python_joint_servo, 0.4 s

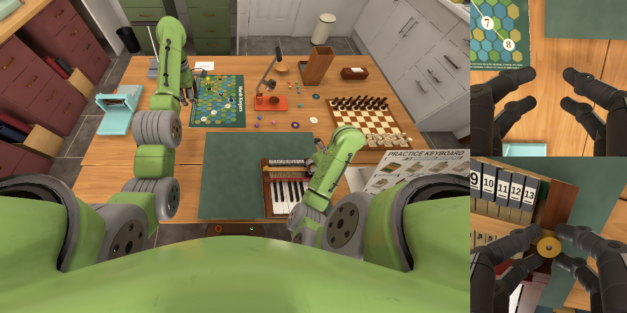R joints 30 -13 35 95 108 162 150, 383 -372 884, 0 1 -100, 30 -95 -1, 13, tips 19 -14 146, 18 15 146, -18 15 146, -18 -14 147. L joints 0 34 60 16 56 -143 56, 641 196 1063, 0 1 -100, -100 0 0, 27, tips 18 22 147, 18 -21 147, -18 -21 147, -18 22 147. Torso joints 748. Base. Head 0 63. Camera 97 -1 1574, 45 0 -89, 0 -100 0
right.servo_j([0.527, -0.219, 0.608, 1.661, 1.877, 2.833, 2.616])
right.gripper.move(0.013)
right.move_thumb(0.019, -0.014, 0.146)
right.move_index(0.018, 0.015, 0.146)
right.move_middle(-0.018, 0.015, 0.146)
right.move_ring(-0.018, -0.014, 0.147)
left.servo_j([-0.005, 0.597, 1.052, 0.278, 0.972, -2.492, 0.986])
left.gripper.move(0.027)
left.move_thumb(0.018, 0.022, 0.147)
left.move_index(0.018, -0.021, 0.147)
left.move_middle(-0.018, -0.021, 0.147)
left.move_ring(-0.018, 0.022, 0.147)
torso.move(0.748)
base.move(0.000, 0.000, 0.000)
head.move(0.000, 1.101)

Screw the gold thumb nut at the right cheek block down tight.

right.servo_j([0.527, -0.311, 0.776, 1.545, 1.998, 2.697, 1.853])
right.move_middle(-0.018, 0.015, 0.147)
left.move_ring(-0.018, 0.023, 0.146)
head.move(0.000, 1.098)
